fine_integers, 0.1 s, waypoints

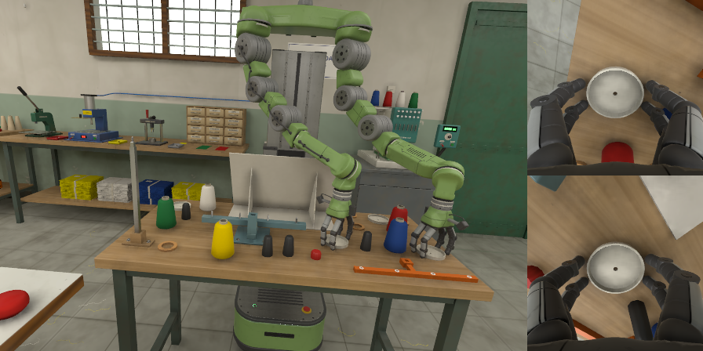R 419 149 15, 0 0 -100, -76 65 0, 86, tips 18 -51 147, 18 51 147, -18 51 147, -18 -51 147. L 446 456 15, 0 0 -100, 34 -94 0, 86, tips 18 51 147, 18 -50 147, -18 -50 147, -18 50 147. Base. Camera 1302 -83 452, -97 -3 -25, -5 100 6
41943,14944,1469,13154,-28516,-2,8558,1842,-5071,14664,1842,5087,14681,-1842,5100,14678,-1842,-5091,14673,44570,45595,1510,30933,5445,17,8570,1842,5134,14653,1842,-5036,14688,-1842,-5035,14688,-1842,5036,14688,0,0,0

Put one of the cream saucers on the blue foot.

41894,14934,1315,12987,-28585,4,8559,1842,-4825,14662,1842,5003,14681,-1842,5009,14680,-1842,-5004,14677,44570,45595,1510,30933,5442,20,8488,1843,4888,14652,1842,-4952,14687,-1842,-4952,14687,-1842,4952,14687,-41,15,0
